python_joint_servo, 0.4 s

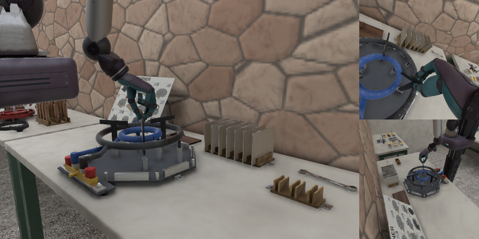R joints -3 43 23 135 63 -48 -18, 404 68 1013, 2 -1 -100, 87 -49 2, 1, tips 15 39 124, 23 54 125, 6 54 125, -10 42 56, -22 41 51. Torso joints 882. Base. Camera -110 -638 1189, 67 71 -22, 72 -69 -2
arm.servo_j([-0.057, 0.743, 0.405, 2.353, 1.091, -0.846, -0.315])
arm.gripper.move(0.001)
arm.move_thumb(0.015, 0.039, 0.124)
arm.move_index(0.023, 0.054, 0.125)
arm.move_middle(0.006, 0.054, 0.125)
arm.move_ring(-0.010, 0.042, 0.056)
arm.move_little(-0.022, 0.041, 0.051)
torso.move(0.882)
base.move(0.000, 0.000, 0.000)

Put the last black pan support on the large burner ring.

arm.servo_j([-0.066, 0.852, 0.382, 2.326, 1.000, -0.893, -0.238])
arm.gripper.move(0.000)
arm.move_thumb(0.017, 0.057, 0.117)
arm.move_index(0.022, 0.046, 0.122)
arm.move_middle(0.005, 0.045, 0.120)
arm.move_ring(-0.010, 0.043, 0.056)
arm.move_little(-0.021, 0.041, 0.051)
